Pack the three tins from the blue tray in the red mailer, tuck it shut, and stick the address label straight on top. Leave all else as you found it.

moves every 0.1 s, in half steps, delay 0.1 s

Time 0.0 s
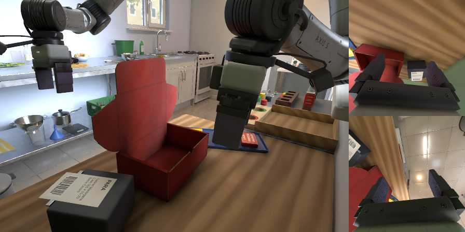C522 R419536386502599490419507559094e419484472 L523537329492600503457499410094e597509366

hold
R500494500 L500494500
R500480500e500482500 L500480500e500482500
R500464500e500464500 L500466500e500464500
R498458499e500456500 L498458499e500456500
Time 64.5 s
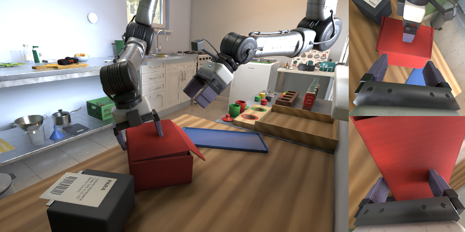C522 R478569379529595508592470526094e466502454 L512539389435574483473499596079e616493431

R494486499509500466500 L506468501499500506500
R492488497508500468500 L502484501
R493488496508500468500
R493488496510500469500
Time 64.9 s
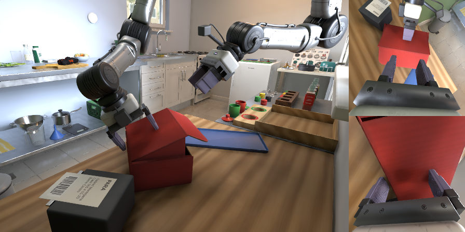C522 R476566379552585514581447523094e463500449 L514532389432571482474500597043e619491431

R491490499510500469500
R491492499509500470500
R492492497507500474500
R493494496505502480500
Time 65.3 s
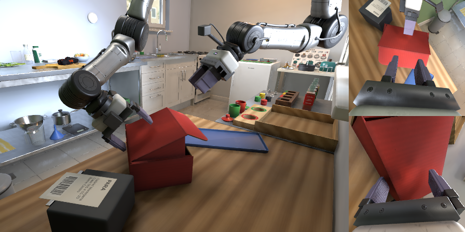C522 R474563378570569520566427518094e461498441 L514532389432571482474500597040e619491431

R496496500504500486500
R500498500501500494500
hold
hold
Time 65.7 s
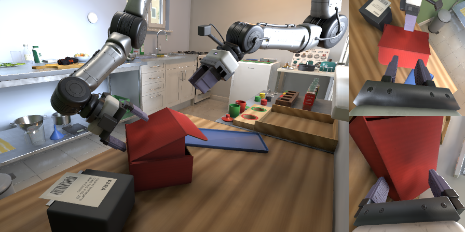C522 R474562378577560521558420516094e460496436 L514532389432571482474500597040e619491431

hold
hold
L506520501496500510500
L512540503495500520500
L520554505493500526500
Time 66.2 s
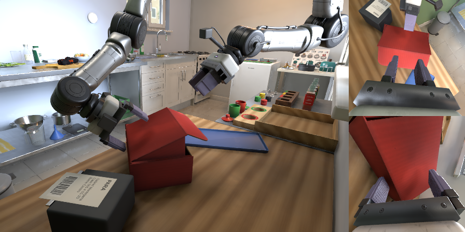C522 R473562378577560521558420516094e460496436 L514535389429567481474500597040e620491431

R500500500 L520562505493500531500
L519566507492500532500
L518564504492500532500
L511558502492500528500
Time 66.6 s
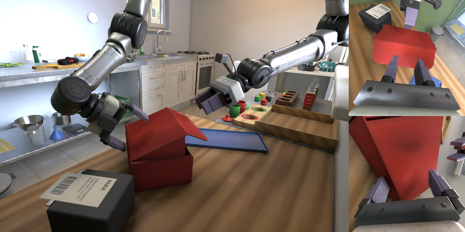C522 R474562378577560521558420516094e460496437 L518548391415548477474499597040e628490423

L503552499495500520500
L494542499497500512500
L488534497
L480524495499500502500
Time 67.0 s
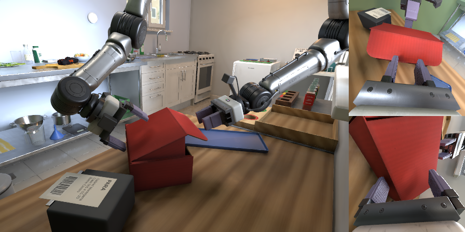C522 R474562378577560521558420516094e460496437 L519559390410536476474499597040e626493415

L474514493499500502500
L473506495500500504500
L475500494499500506500
L474494493497500508500
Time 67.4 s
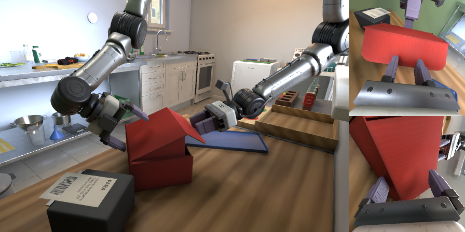C522 R474562378577560521558420516094e460496437 L514562389409533476474499597040e620496413

L474490493497500508500
L474488493499500502500
L475488494501500498500
L480490495502500497500
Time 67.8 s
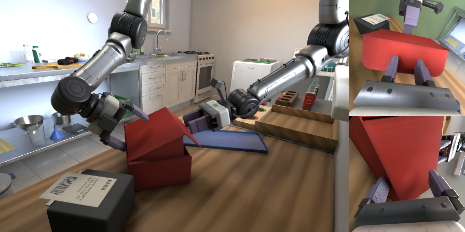C522 R474562378577560521558420516094e460496437 L508559388408530475474500596040e616498412

L484494495501500494500
L490496496
hold
hold
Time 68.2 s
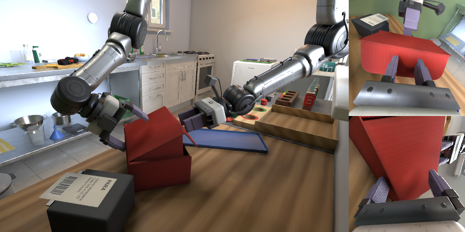C522 R473562378577560521558420516094e460496437 L505558387409533475474500596040e615499413

L520498505504500490500
L539496510507500478500
L543496510509500470500
L534494509508500468500
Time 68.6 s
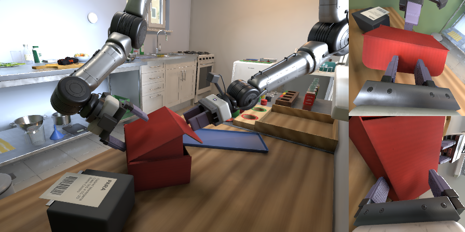C522 R474562378577560521558420516094e460496437 L511558388413543477474499596040e618497416

L530494509509500466500
L531498510509500466500
L531504507509500466500
L526510507508500465500
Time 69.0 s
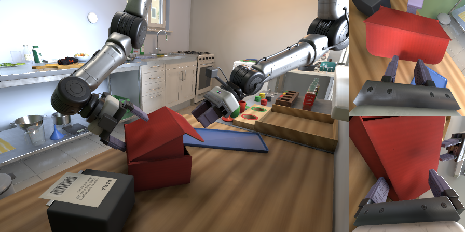C522 R474562378577560521558420516094e460496437 L518557390427565481474499596040e621493424

L520516505509500463500
L514520504510500464500
L511522502509500466500
L508522503509500466500
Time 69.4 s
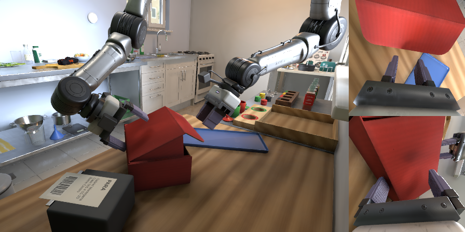C522 R474562378577560521558420516094e460496437 L522560391447583486474499596040e617493429

L505524503510500464500
L502522501509500466500
L497520498508500472500
L490516496507500478500
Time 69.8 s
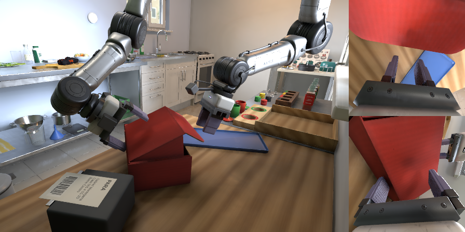C522 R473562378577560521558420516094e460496437 L523565391469595492473499596040e608496430

L483510497503502488500
L475502494e469508500
L474498493e474506500
L472496492501498503500
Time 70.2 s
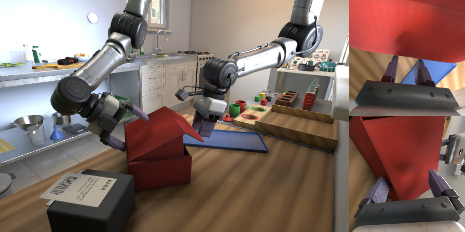C522 R474562378577560521558420516094e460496437 L519567390477597494474500597040e600499429

L472492492500498504500
L472488492497500505500
L472486492497500505500
L472486492499500506500
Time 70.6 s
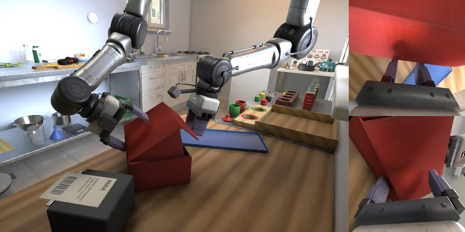C522 R474562378577560521558420516094e460496437 L513565389474596493474500597040e596500428

L476486492499500506500
L483490494500500504500
L489496498
hold
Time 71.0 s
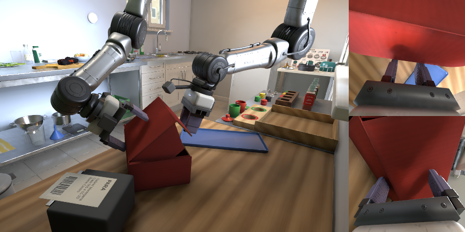C522 R473562378577560521558420516094e460496437 L509563387471595493474499597040e593500427

hold
L500500500
L498500499
L492500497499500502500
L484502495498500503500
L478504493499500506500
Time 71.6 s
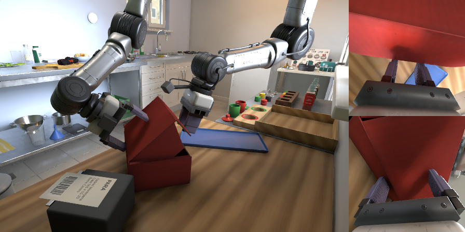C522 R473562378577560521558420516094e460496437 L508563387470595492474499596040e593500427

L474506493499500509500
R502502501499500502500 L476506492497500508500
R502502501499500506500 L482506496499500506500
R503504502498500511500 L488502497499500506500
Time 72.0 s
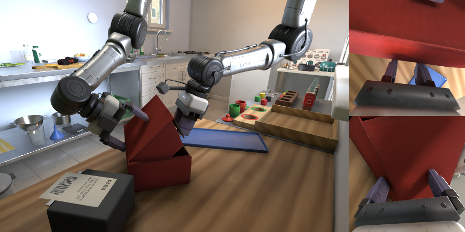C522 R473563378576561521559421516094e460496437 L503564386465593491474499597040e590501425

R506504501496500514500 L494498499497500508500
R511508502495500516500 L498496499495500511500
R512510503496500514500 L500494500496500514500
R511512505498500511500
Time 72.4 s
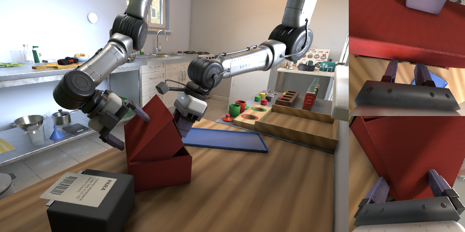C522 R473562378571568519565427519094e461497441 L502564386460591489474500596040e591501425

L496492500
hold
hold
L496492500499500502540
L496492500500500500540
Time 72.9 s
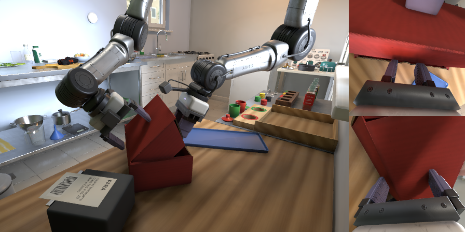C522 R474562378569570519567428519094e461498442 L502565386457590489474499596040e593501425

L496492500500500500540
L496492500501500498540
L496492500499500497540
L496492500499500497540
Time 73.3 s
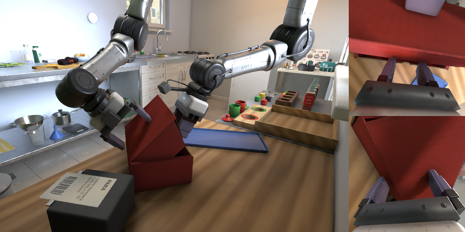C522 R474562378569570519567428519094e461498442 L502564386460591490474499596054e592501425

L498494499501500498536
R505510503 L498494499
L498496499500500500500
hold
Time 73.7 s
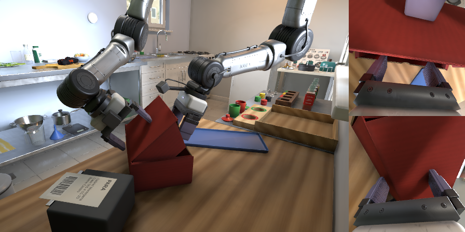C522 R474563378569570519568429519094e461498442 L502564386461592490474499596090e591501425

hold
hold
hold
R502502501499500506500 L500500500499500502500
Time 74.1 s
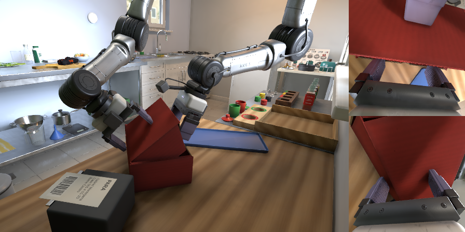C522 R475564378568571519568430519094e462498442 L501563386461592490474499596094e591501425

R503504502497500512500 L500500500500500504500
R505506503495500516500 L500500500499500506500
R506508501496500518500 L500500500497500508500
R506508501496500518500 L502500501496500510500
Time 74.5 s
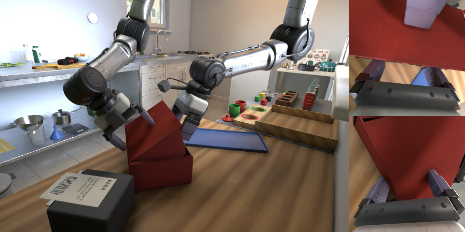C522 R475564378561577517574436521094e462499445 L502563386458590489474499596094e592501425

R506508501495500516500 L502500501496500510500
R503506502496500510500 L500500500
hold
R502502501
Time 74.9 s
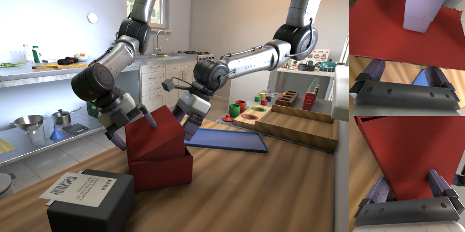C522 R476565379554583515580444522094e463500448 L502564386454588488474500596094e595501425

hold
R502502501501500503500 L498500499501500503500
R503506502498500511500 L500500500500500504500
R506508501494500517500 L503500502497500508500
R508510503495500520500 L511498505496500510500
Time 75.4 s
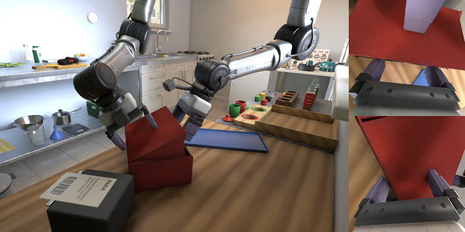C522 R476565379550586514582448523093e463500449 L503564386452587487474499596094e595501425

R508512503495500520500 L518492504496500510500
R508514503492500524500 L526482507498500511500
R508512503493500526500 L530472509498500511500
R506512501493500526500 L534462509497500508500
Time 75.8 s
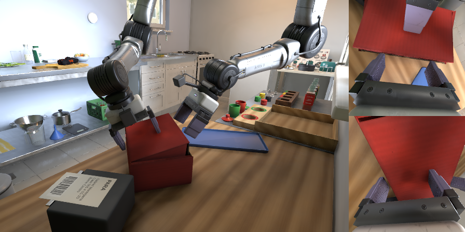C522 R477567379535593509590463525094e464501452 L507561387446583486474499596094e602499426

R506512501493500526500 L531454507499500506500
R503512502492500524500 L528452508500500504500
R503510502495500520500 L526454507500500504500
L520462505500500504500
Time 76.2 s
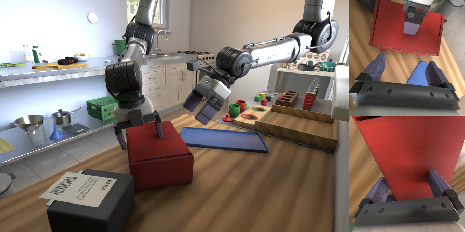C522 R478569379518598505595481526094e466502455 L514551389442580485474499596094e612495429

L515472502498500503500
R500504500 L508486503
hold
hold
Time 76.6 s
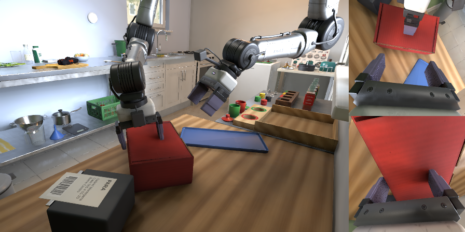C522 R478570379516599504595484526094e467502456 L516546390441579484474500596094e616493431

R496476500 L509496501
R489450495498502499500 L521492501
R470438479491510492500 L533488504
R456438461484520483500 L541486506
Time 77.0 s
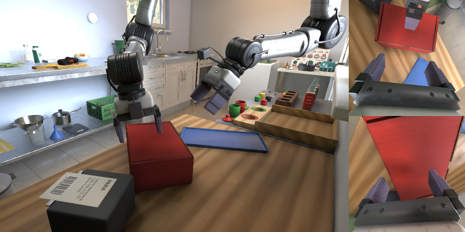C522 R476563378517599503595483525094e465502457 L519545390441579484474500596094e618492431

R440444444479530473500 L542484505
R432452434474536465464 L545486504
R427458429474538463500 L543486506
R428458430476536459500 L543484506e539472505
